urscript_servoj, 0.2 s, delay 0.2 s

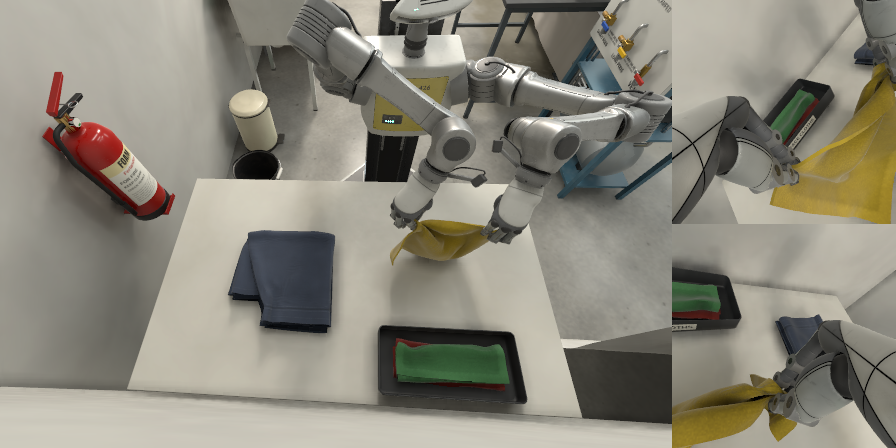R joints 137 37 -112 108 110 -78 130, 591 -25 224, -7 8 -99, 66 -74 -11, 0, tips 16 38 135, 26 53 135, 6 55 136, -11 52 132. L joints 89 68 -60 121 81 -75 53, 620 157 240, 0 0 -100, -92 40 0, 0, tips 17 -43 136, 26 -54 136, 7 -54 137, -11 -51 131. Torso joints 554. Base. Camera 984 -165 919, -48 -6 -87, -5 100 -4
servoj([2.3932, 0.6403, -1.9523, 1.8784, 1.9247, -1.3619, 2.2728]) # right
rq_move(255) # right
set_thumb([0.016, 0.038, 0.135]) # right
set_index([0.026, 0.053, 0.135]) # right
set_middle([0.006, 0.055, 0.136]) # right
set_ring([-0.011, 0.052, 0.132]) # right
servoj([1.5539, 1.1949, -1.0530, 2.1137, 1.4152, -1.3085, 0.9200]) # left
rq_move(255) # left
set_thumb([0.017, -0.043, 0.136]) # left
set_index([0.026, -0.054, 0.136]) # left
set_middle([0.007, -0.054, 0.137]) # left
set_ring([-0.011, -0.051, 0.131]) # left
set_torso([0.554])
set_base([0.000, 0.000, 0.0000])

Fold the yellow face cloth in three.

servoj([2.4001, 0.5946, -1.9639, 1.7920, 2.0152, -1.4415, 2.3669]) # right
set_thumb([0.020, 0.072, 0.120]) # right
set_index([0.020, 0.034, 0.126]) # right
set_middle([0.005, 0.043, 0.130]) # right
servoj([1.5527, 1.1956, -1.0468, 2.1080, 1.4301, -1.3011, 0.8932]) # left
set_thumb([0.019, -0.061, 0.129]) # left
set_index([0.023, -0.045, 0.132]) # left
set_middle([0.007, -0.047, 0.133]) # left
set_ring([-0.011, -0.052, 0.132]) # left
set_base([0.000, 0.000, 0.0003])
